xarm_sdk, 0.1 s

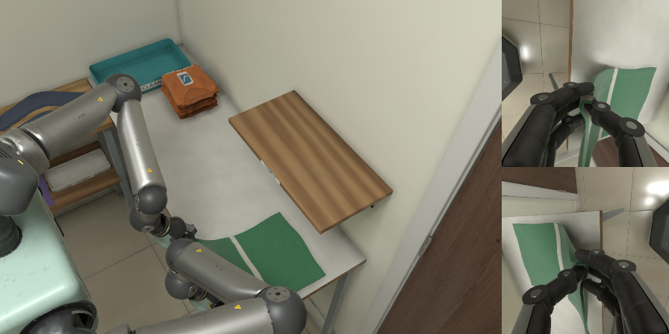R 416 -93 890, 42 -1 -91, -91 1 -42, 2, tips 0 -9 145, 23 -3 145, 0 10 148, -23 3 146. L 419 114 889, 42 0 -91, 91 0 42, 2, tips 0 7 146, 23 1 144, 0 -12 148, -23 -2 145. Base. Camera 179 -581 2130, 34 52 -78, 84 -54 1
right.set_servo_cartesian([415.9, -92.7, 889.8, -155.1, -0.2, -90.9])
right.set_gripper_position(12)
right.move_thumb(0.0, -9.0, 145.0)
right.move_index(23.0, -3.3, 144.9)
right.move_middle(0.0, 10.5, 148.4)
right.move_ring(-23.0, 2.7, 145.8)
left.set_servo_cartesian([418.8, 113.8, 889.2, 155.3, 0.1, 89.9])
left.set_gripper_position(11)
left.move_thumb(0.0, 6.8, 145.7)
left.move_index(23.0, 1.1, 143.9)
left.move_middle(0.0, -12.5, 148.4)
left.move_ring(-23.0, -2.2, 145.4)
base.move(0.0, 0.0, 0.0)

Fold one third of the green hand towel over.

right.set_servo_cartesian([416.0, -92.7, 891.3, -155.5, 0.1, -91.0])
right.set_gripper_position(0)
right.move_thumb(0.0, 3.8, 139.0)
right.move_index(23.0, -5.9, 143.6)
right.move_middle(0.0, -1.6, 143.9)
right.move_ring(-23.0, -1.7, 143.8)
left.set_servo_cartesian([419.5, 114.2, 890.7, 155.6, -0.1, 89.9])
left.set_gripper_position(0)
left.move_thumb(0.0, -8.7, 138.4)
left.move_index(23.0, 1.4, 143.7)
left.move_middle(0.0, 0.4, 144.0)
left.move_ring(-23.0, 2.0, 143.4)
base.move(0.0, 0.2, 0.0)
